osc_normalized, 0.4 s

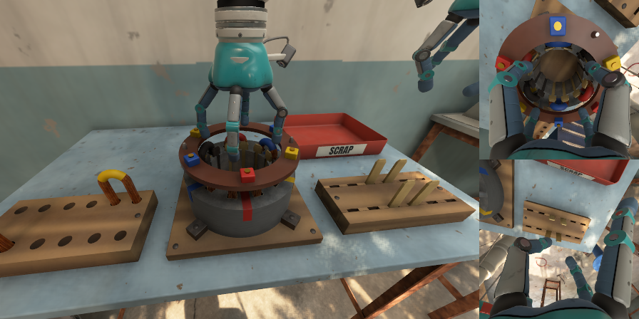R 426 -297 1069, 0 -1 -100, -40 -92 1, 34, tips 0 -24 123, 95 0 110, 0 24 123, -94 0 110. L 421 -1 994, 0 0 -100, -15 -99 0, 101, tips 0 57 123, 58 0 123, 0 -57 123, -57 0 123. Base. Head 0 36. Camera 164 0 1127, 81 0 -58, 0 -100 0

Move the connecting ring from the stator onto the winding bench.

[0.000, 0.000, 0.000, 0.000, 0.000, 0.000, 0.45, 0.000, 0.000, 0.000, 0.000, 0.000, 0.000, 0.000, 0.000, 0.000, 0.000, 0.000, 0.000, 0.000, 0.001, -0.098, 0.000, 0.000, 0.000, -0.62, 0.000, 0.000, 0.000, 0.000, 0.000, 0.000, 0.000, 0.000, 0.000, 0.000, 0.000, 0.000, 0.000, 0.000, 0.000, 0.000, 0.000]
